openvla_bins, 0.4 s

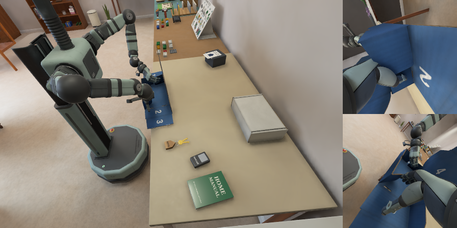R -125 -58 930, 7 65 76, -5 -76 65, 81, tips 13 -10 103, 17 90 104, 3 89 105, -11 90 102. L -91 -228 1128, 87 26 42, -11 -72 68, 0, tips 12 -35 104, 17 -44 105, 2 -43 104, -11 -43 101. Base. Camera 1462, -9 -69 -72

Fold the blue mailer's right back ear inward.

156 138 78 125 139 134 255 128 128 128 128 128 128 128 128 128 128 128 128 128 128 128 128 128 128 0 128 128 128 128 128 128 128 128 128 128 128 128 128 128 128
